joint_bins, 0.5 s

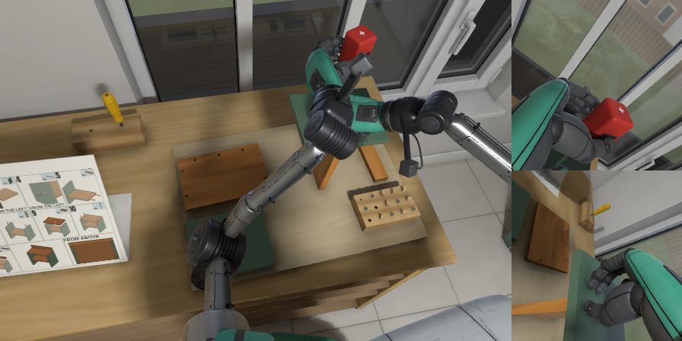R joints 92 29 -73 88 93 -54 -34, 561 48 248, 36 14 -92, 7 98 18, 16, tips 15 31 124, 24 62 125, 6 62 125, -10 40 66, -21 39 59. L joints 63 15 -30 112 3 -84 112, 608 59 431, 74 -63 -25, -65 -76 -3, 38, tips 17 -19 125, 22 -72 126, 4 -73 125, -14 -74 122, -27 -69 109. Torso joints 277. Base. Camera 82 187 880, 50 4 -87, 10 -99 1

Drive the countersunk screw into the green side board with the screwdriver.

128 128 128 128 128 128 128 51 128 128 128 128 128 128 128 128 128 128 128 128 128 128 128 131 127 128 123 131 125 125 61 128 128 128 128 128 128 128 128 128 128 128 128 128 128 128 128 128 128 128
